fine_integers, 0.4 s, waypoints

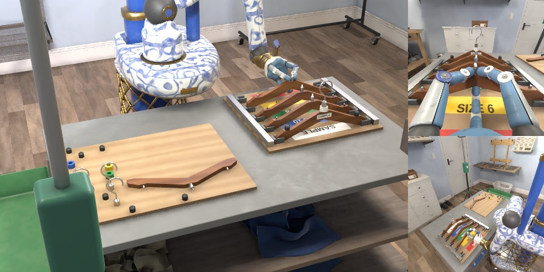R 298 376 97, 100 0 3, 2 -87 -48, 22, tips 0 -12 146, 10 5 146, -29 17 146. Base. Camera 1868 -476 921, -82 28 -51, 34 94 -2
29765,37591,9708,-19071,4878,-19600,2225,0,-1226,14586,1022,483,14595,-2931,1685,14596,0,0,0

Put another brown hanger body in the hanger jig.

29813,37472,9056,-19078,4896,-19582,786,0,-30,13971,-400,-361,13698,-1618,826,14175,3,-9,-1
